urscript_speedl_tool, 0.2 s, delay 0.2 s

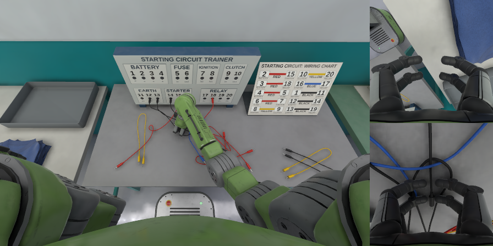R -15 775 407, -7 100 3, -45 -1 -89, 14, tips 18 -15 130, 18 14 130, -18 14 130, -18 -16 130. L -640 617 153, 4 100 7, -89 0 45, 33, tips 19 25 131, 18 -24 131, -18 -24 131, -18 24 131. Base. Head 0 60. Camera 1593, 0 87 50, 100 0 0

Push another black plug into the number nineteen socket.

speedl(in_tool([0.000, 0.000, 0.000, 0.00, 0.00, 0.00]), a=5) # right
rq_move(255) # right
set_thumb([0.000, 0.045, -0.032]) # right
set_index([0.000, -0.064, -0.043]) # right
set_middle([0.000, -0.065, -0.044]) # right
set_ring([0.000, 0.068, -0.043]) # right
speedl(in_tool([0.000, 0.000, 0.000, 0.00, 0.00, 0.00]), a=5) # left
rq_move(189) # left
set_thumb([0.000, 0.000, 0.000]) # left
set_index([0.000, 0.000, 0.000]) # left
set_middle([0.000, 0.000, 0.000]) # left
set_ring([0.000, 0.000, 0.000]) # left
set_base([0.000, 0.000, 0.00])
set_head([0.00, 0.00])
